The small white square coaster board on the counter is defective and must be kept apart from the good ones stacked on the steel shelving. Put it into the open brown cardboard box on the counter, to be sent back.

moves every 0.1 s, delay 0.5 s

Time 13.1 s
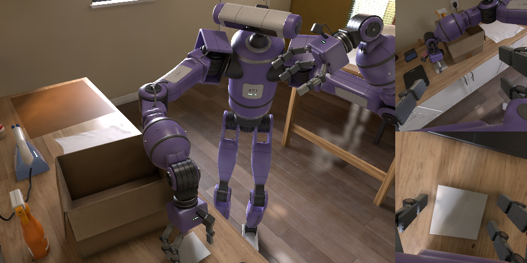C535 R498692378509597477418494442112e463618470 L565591448421558484480500598128e666621464

hold
R500502500
hold
R500501500500500500495
hold
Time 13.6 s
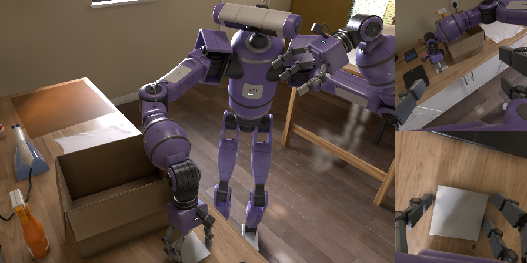C535 R498692378509597477418494442097e463619470 L565591448421558484480500598128e666621464

hold
hold
R500489500
R500475500
R500459499498500499500
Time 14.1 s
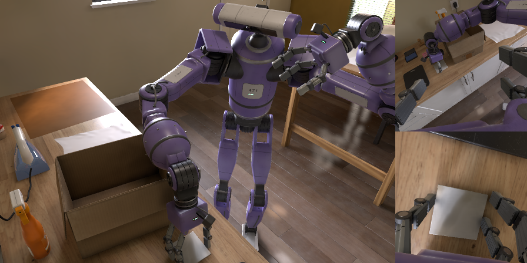C535 R498692378509597477418494442094e463619470 L565591448421558484480500598128e666621464

R501452500497500499500
R500447500496501499500
R500446500496501498500
R498446501496501498500e492473508
R494447503496501498500
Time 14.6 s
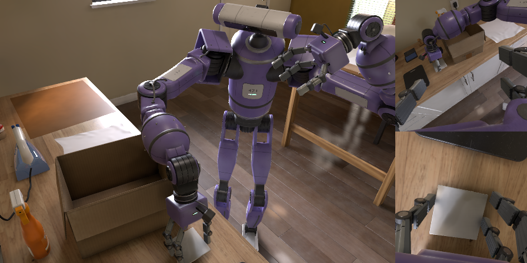C535 R498685378509597476418494442094e462616471 L565591447420558484480500598128e666621464

R489447506496501498500
R483451510496501499500
R475456515497502499500
R468463520498502499500
R462471523498502499500
